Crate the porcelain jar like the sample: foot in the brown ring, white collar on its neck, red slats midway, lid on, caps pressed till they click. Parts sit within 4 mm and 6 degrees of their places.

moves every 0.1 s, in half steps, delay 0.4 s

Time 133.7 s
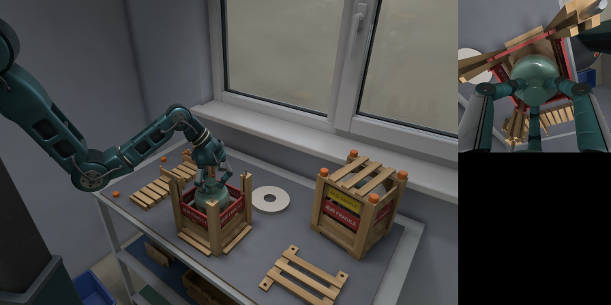C532 R479643435501600500400501505042t500471651i525514651m474515651e405610412

R498442506500498500500t500486500i512507500m488507500
R490422535500486500500t500483500i515509500m485508500
R480420567499476502500t500482500i516509500m484509500
R469434597498468501500t500482500i516509500m484509500
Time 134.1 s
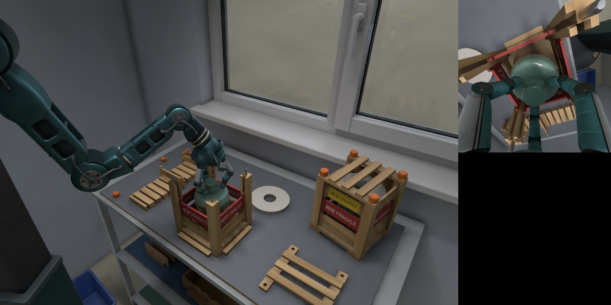C532 R479642435500600500400500505054t500465652i530518652m469518652e405609412

R462450616498466501500t500482500i516509500m484509500
R455466624499468504500t500483500i516509500m484509500
R453474624501470504500t500482500i516509500m484509500
R449480623501470502500i513508500m487508500
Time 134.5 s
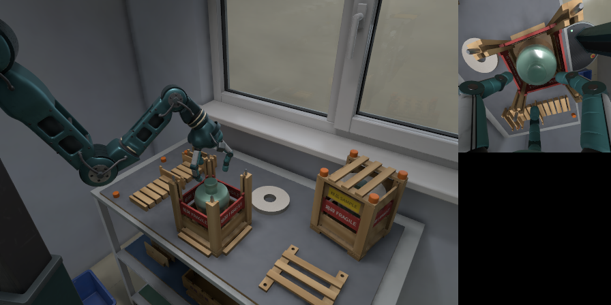C532 R477629441501600500400501496088t500447652i545526652m455526653e410607416

R446482620502468501500t500492500
R442484619502468501500t500496500
R439484617502470501500t500498500
R436484612502470501500
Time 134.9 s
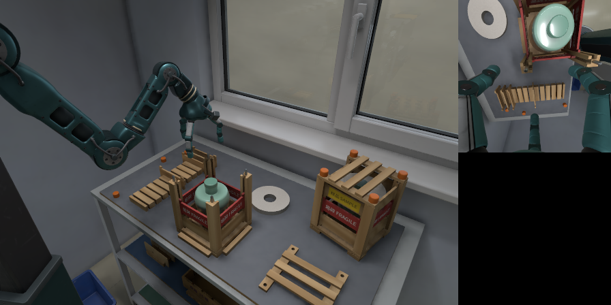C532 R468621466499600499404499473134t500424653i565537653m435538653e412603428

R438484605502472499500
R445484588502476499500
R456486571502480501500
R476492541502488501500
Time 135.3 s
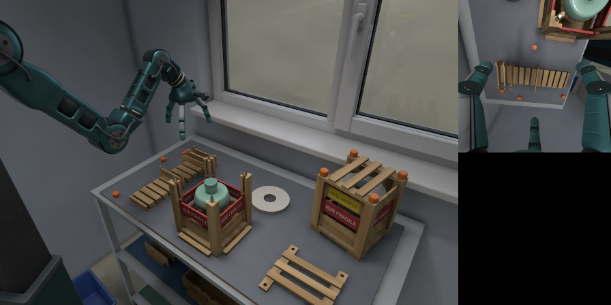C532 R456617491499600499412499452148t500415652i573542653m427542653e409599441

R492498514
hold
R501500498502500501500
hold
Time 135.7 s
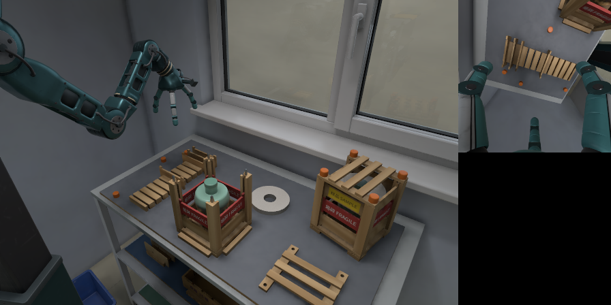C532 R445614510500600499422499437148t500415652i573542653m427542653e406593451

B500500494
B500500484
B500500471
R502500499 B500500460
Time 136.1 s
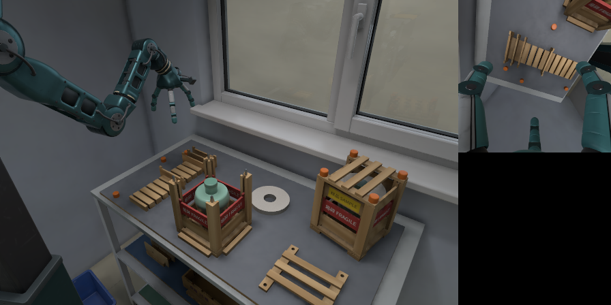C532 R444614512500600500423500436148t500415652i573542653m427542653e405593452

R505500497 B499500449
B499500440
B499500432
R501498498 B499500426
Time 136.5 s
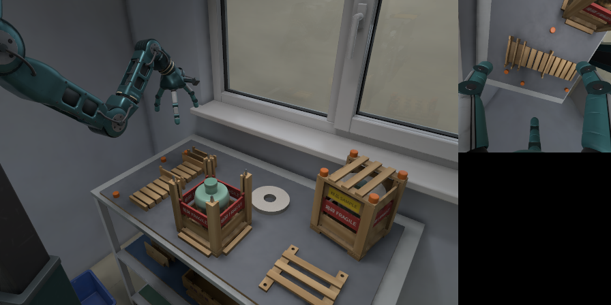C532 R449614509500600500421500439148t500415652i573542653m427542653e408593450

B499500421
B499500418
B499500417
B499500419
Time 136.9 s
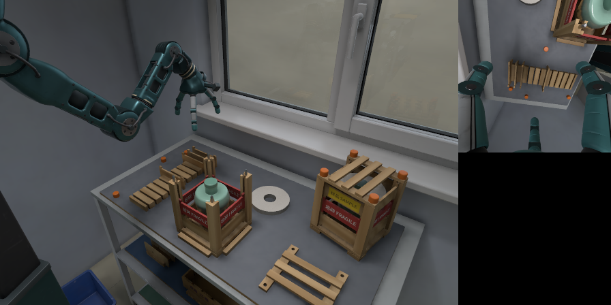C532 R469614495500600500412500453148t500415652i573542653m427542653e419593444

B499500421
B499500426
B498500432
B498500440
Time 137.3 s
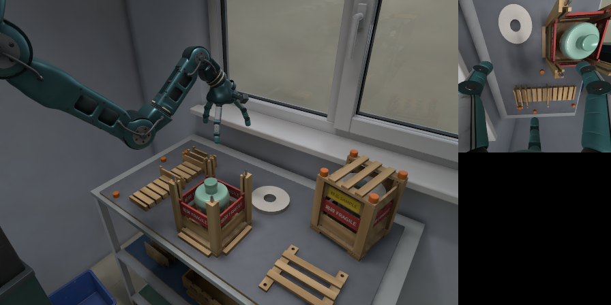C532 R493614470500600500403500474148t500415652i573542653m427542653e432593432

B499500450
B499499460
R499500502 B499499472
R499500504 B499499483
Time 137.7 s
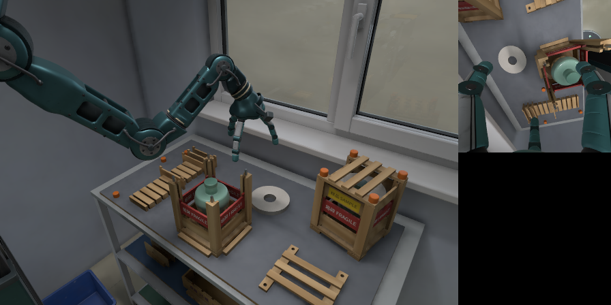C532 R509614443500600500400500496148t500415652i573542653m427542653e442593419

R498500506
R499500504
hold
hold
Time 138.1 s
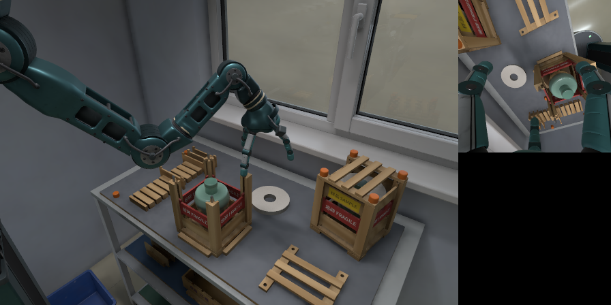C532 R516614426500600500400500508148t500415652i573542653m427542653e446593411

hold
R507510519500494500500 B500500500
R516522544500488500500
R524534567500482500500
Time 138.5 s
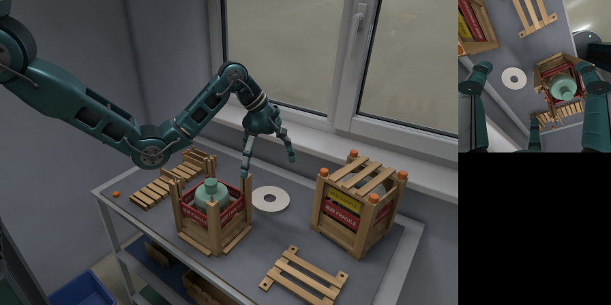C532 R516614425500600500400500509148t500415652i573542653m427542653e446593410

R530540582500478500500
R533546593500474500500
R533548595501472498500
R530548590501472498500
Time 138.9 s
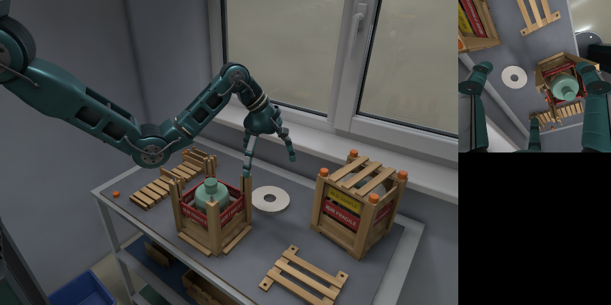C532 R517616429500600500400500505148t500415652i573542653m427542653e446592412

R528544581501474498500
R524540567502478499500
R520538554503482497500
R514532537503484497500
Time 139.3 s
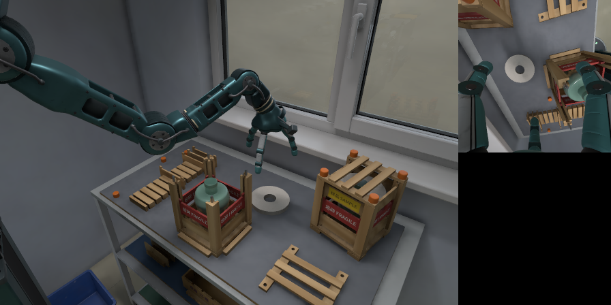C532 R524625447499600500401499487148t500415652i573542653m427542653e449587419

R508526523501488498500
R505514510
R501506504501498498500
hold
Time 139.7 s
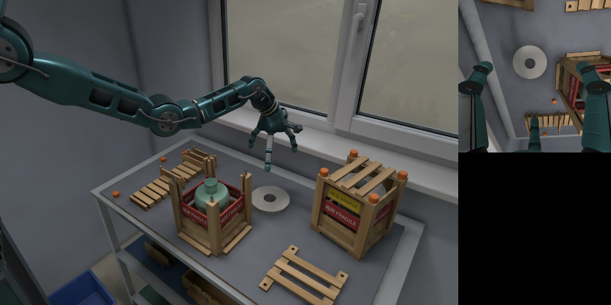C532 R529634462499600500404499471148t500415652i573542653m427542653e454578426

hold
hold
R500506500e502506501
R500518500e502516501
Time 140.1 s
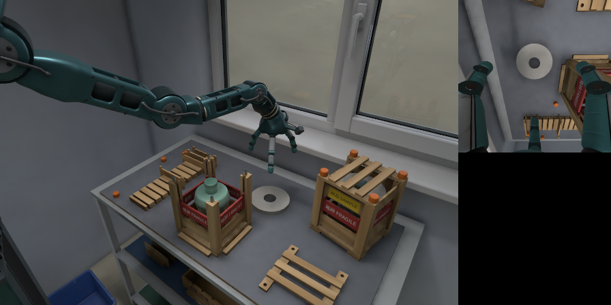C532 R530637465500600500406500466148t500415652i573542653m427542653e455575427

R500534500e502530501
R500544500e502538501
R500552500e502540501
R500548500e502538501
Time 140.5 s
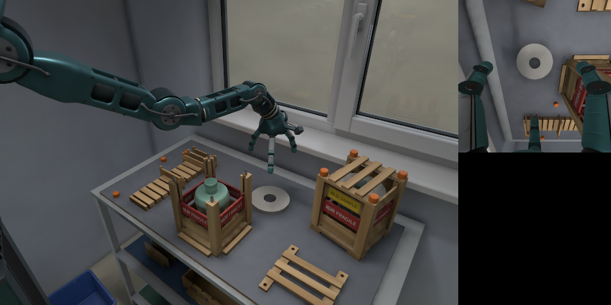C532 R530638465500600500406500466148t500415652i573542653m427542653e455576427

R500540500e502538501
R500536500e502538501
R500536500e502538501
R500536500e502540501
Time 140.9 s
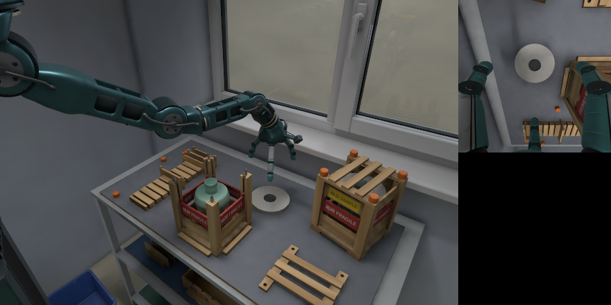C532 R530647465500600500406500466148t500415652i573542653m427542653e455583427

R500538500e502540501
R500538500e500540500
R500540500e502538501
R500538500e502540501
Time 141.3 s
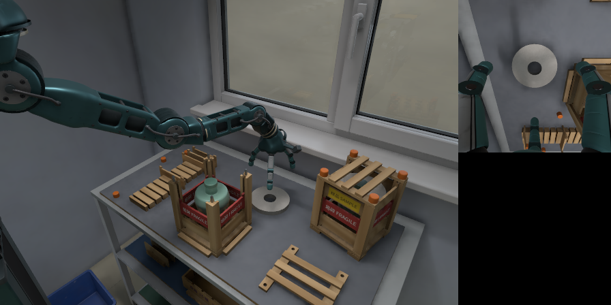C532 R530655465500600500406500466148t500415652i573542653m427542653e455591427

R500540500e502540501
R500538500e500540500
R500538500e500540500
R500534500e501542498
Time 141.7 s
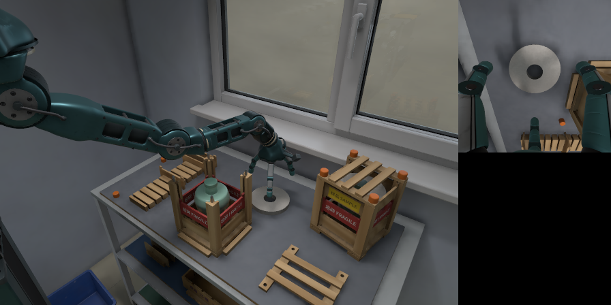C532 R530663465500600500406500466148t500415652i573542653m427542653e455599427

R500526500e501542498
R500514500e501526498
hold
hold
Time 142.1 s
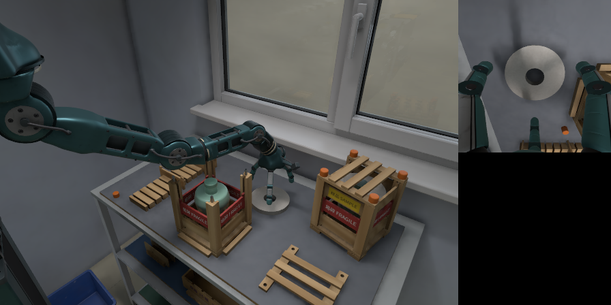C532 R530671465500600500406500466148t500415652i573542653m427542653e455607427

hold
hold
R500516500
R500530500
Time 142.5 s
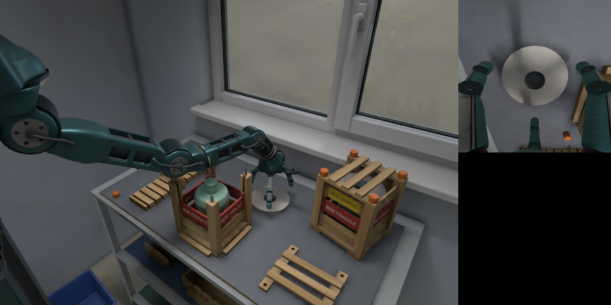C532 R530675465500600500406500466148t500415652i573542653m427542653e455613427

R500536500499500502500
R500534500t500504500i498499500m502499500
R500532500t500506500i496498500m504497500
R500528500i496498500
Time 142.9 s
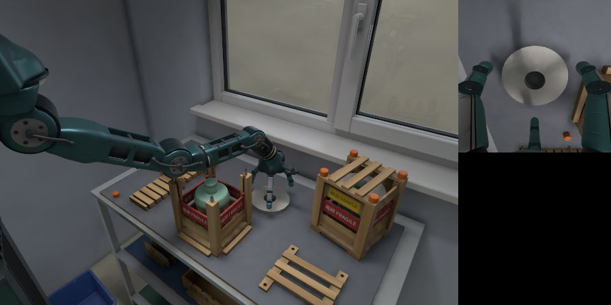C532 R530677465500600500406500466148t500415652i573542653m427542653e455612427

R502514501t500504500i496498500m503498499
Rt500503500i496498500m503498499
Rt500500501i499500500m501500500
Rt500513503i482489504m518490504
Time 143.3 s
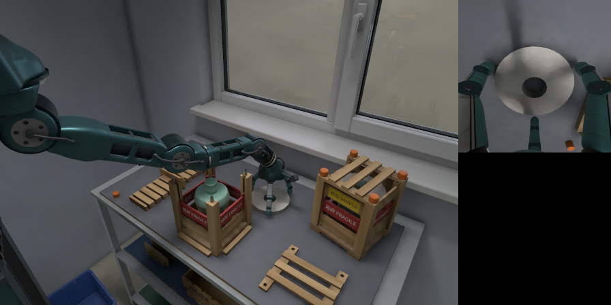C532 R529683465499600500406499466146t500419653i571541653m429541653e457609428

Rt500527504i464479503m535480504
Rt500531503i459477502m540477502
Rt500527503i463479502m536479502
Rt500525503i466480503m532481503
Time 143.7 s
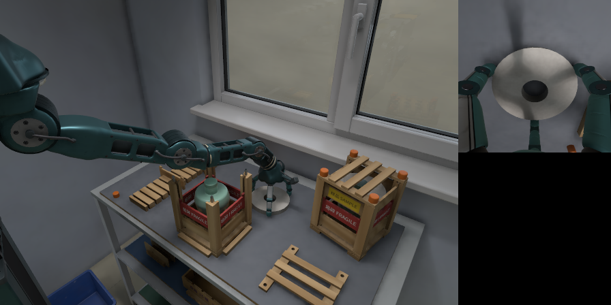C532 R530685465500600500406500466140t500421653i568539652m432539652e458607429

Rt500522503i470482503m529483503
R498494499t500520503i472483503m527484503e497500497
R498482499t500519503i474484503m525485503e497488497
R500468500t500518502i475485503m524486503e499470498
R500456500i476485503m523487503e499462498
R500444500t500517503i477486504m522487504e495468496
R500448500t500516503i478486504m521487504e495468496
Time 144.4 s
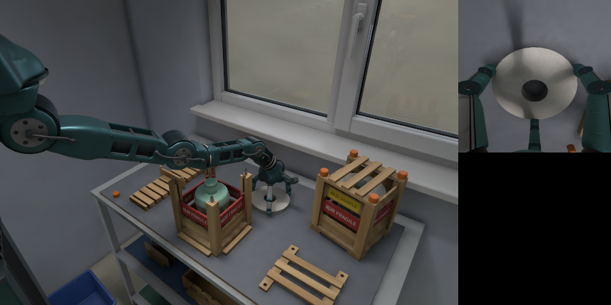C532 R530684465500600500406500466136t500423654i566538653m435538654e458607429

R500456500i478486504m520488504e497466497
R500462500e501462498
R500462500t500517503i477485503m522487503e501462498
R500464500t500518503i476485503m523486503e500460500
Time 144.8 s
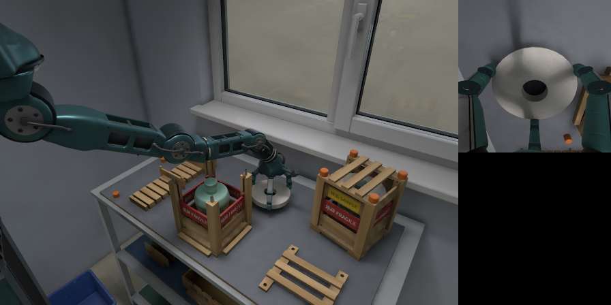C532 R530676465500600500406500466136t500423653i566538653m434538654e457601428

R500464500i475484503m524485503e500460500
R500460500t500519503i475484503m524485503e501462498
R500462500i475484503m524485503e501460498
R498464499i475484503m524485503e501460498
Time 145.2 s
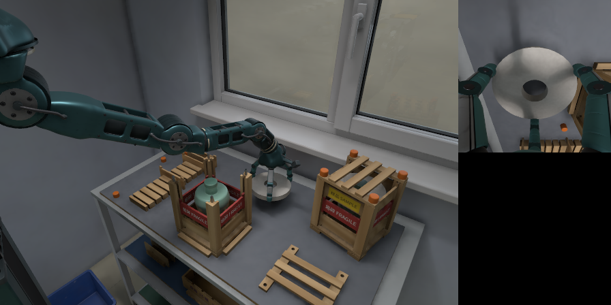C532 R530666465500600500406500466136t500423653i566538653m434538654e457592428

R500460500i475484503m524485503e501458498
R500458500i475484503m524485503e501460498
R500460500t500518503i475484503m523485503e501460498
R500464500i475484503m523485503e500458500
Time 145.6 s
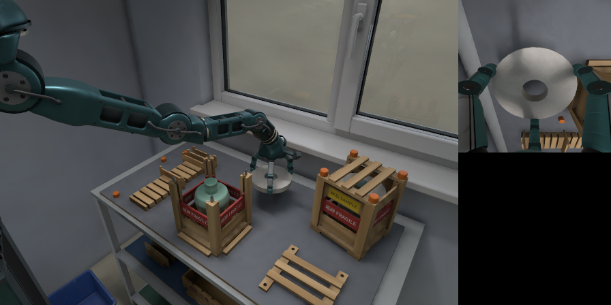C532 R530659465500600500406500466136t500423653i566538653m434538654e457586428

R500474500i475484503m523485503e504452501
R500486500i475483503m523485503e506464502
Ri475483503m523485503e502482501
Ri475483503m523485503
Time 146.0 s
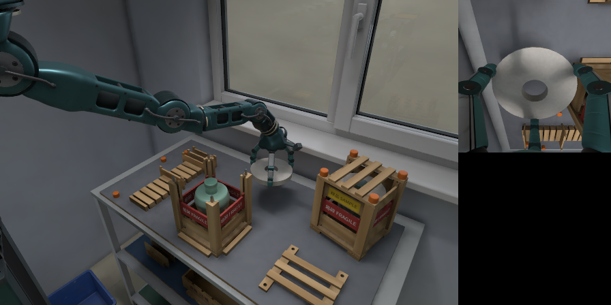C532 R530650465500600500406500466136t500423653i566538653m434538654e457575428

Ri475483503m523485503
Ri475483503m523485503
R500496500i475483503m523485503
R497480497500502500500i475483503m523485503
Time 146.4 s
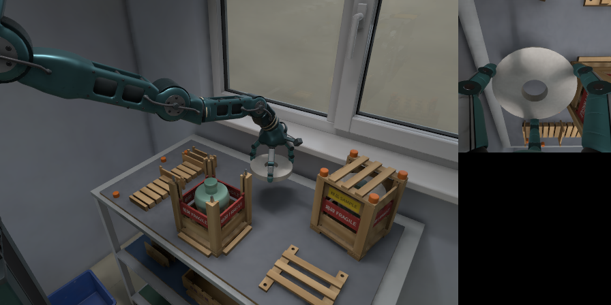C532 R530648465500600500406499466136t500423653i566538653m434538654e458570429

R492456493499506502500i475483503m523485503
R481434488497512503500i476483503m523485503
R472418481498514501500i476483503m523485503
R456416473498516501500i476483503m523485503
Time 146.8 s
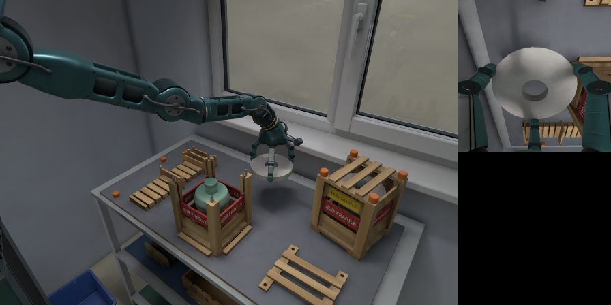C532 R530646465500600500406500467136t500423653i566538653m434538654e457572428

R442418464498518501500i476483503m523485503
R427432458498520501500i476483503m523485503
R417452451500522500500i476482503m523485503
R407474446500522500500i476482503m523485503
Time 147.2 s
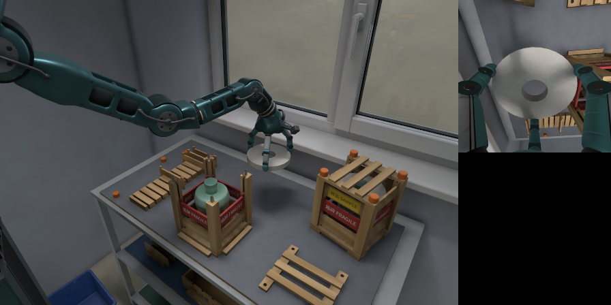C532 R526633462499600499403499474136t500423653i566538653m434538654e452580426

R404488443499522502500i476482503m523484503
R404498445499522502500i476482503m523484503
R407506446499522502500i476482503m523484503
R415512450499522502500i476482503m523484503
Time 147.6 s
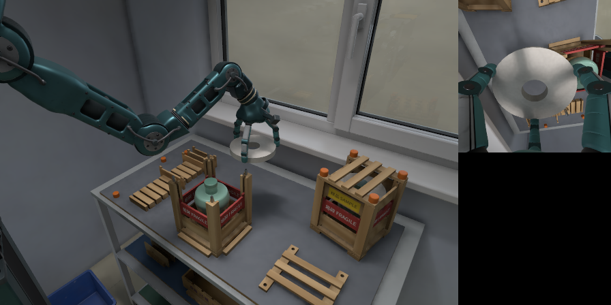C532 R510620453500600500401500488136t500423653i566538653m434538654e443591422

R427516458499520502500i476482503m523484503
R443520467499518502500i476482503m523484503
R461520476499514502500i476482503m522484503
R477516485499510502500i476482503m522484503
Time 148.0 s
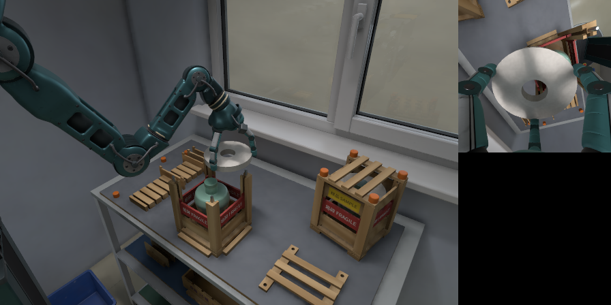C532 R491620441501600500400501504136t500423653i566538653m434538654e430602415

Ri476482503m522484503
Ri476482503m522484503
Ri476481503m522484503
Ri476481503m522484503
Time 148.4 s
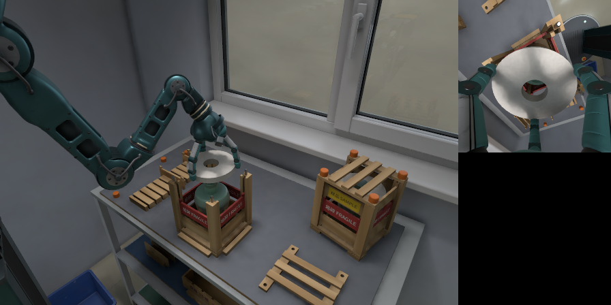C532 R480624435501600501401500516136t500423653i566538653m434538654e420608410

R499508502i476481503m522484503
R498524501499502502500i476481503m522484503
R498538501i476481503m522484503
R498544501i476481503m522484503
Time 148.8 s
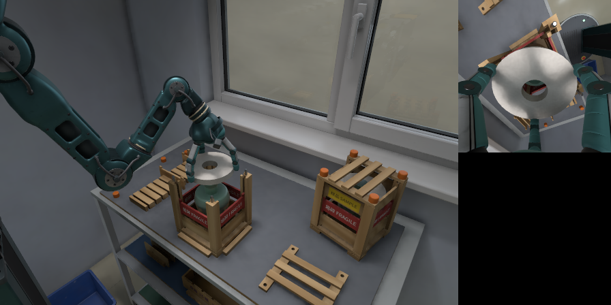C532 R480624435500600501401500517136t500423653i566538653m434538654e419608410

R499538502i476481503m522484503
R500530500i476481503m522484503
R500526500i476481503m522484503
R498528499i476481503m522484503
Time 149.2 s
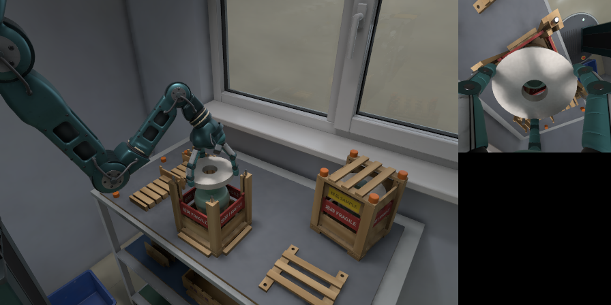C532 R479630435499600500402499518136t500423653i566538653m434538654e417609409

R500530500i476481503m522484503
R500532500i476481503m522484503
R500528500t500509502i488490503m511492503
R500524500t500499500i500500501m500500501
